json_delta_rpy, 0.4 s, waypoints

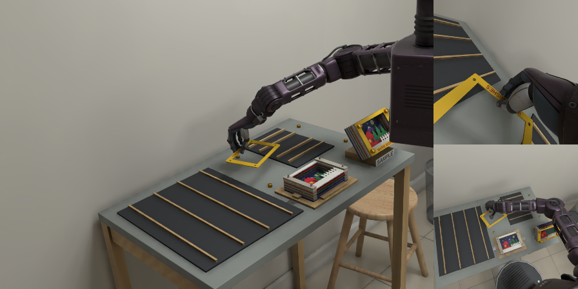R 622 -84 80, 6 10 -99, 99 9 7, 9, tips 13 27 105, 17 49 106, 4 49 105, -10 47 102, -23 44 92. Base. Camera -205 1254 834, 51 -75 -42, -85 -51 -11

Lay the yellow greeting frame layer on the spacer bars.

{"arm": {"position": {"x": -50.1, "y": 2.8, "z": 4.4}, "rotation": {"roll": 0.5, "pitch": -0.3, "yaw": 26.0}, "grip": 0.00, "thumb": {"thumb_x": 0.0, "thumb_y": 13.2, "thumb_z": -4.1}, "index": {"index_x": 0.0, "index_y": -8.1, "index_z": -3.1}, "middle": {"middle_x": 0.1, "middle_y": -2.1, "middle_z": -0.8}, "ring": {"ring_x": -0.2, "ring_y": -1.2, "ring_z": -0.1}, "little": {"little_x": 0.1, "little_y": 0.0, "little_z": 0.0}}, "base": {"forward": 0.1, "left": 0.1, "turn_left": 0.0}}
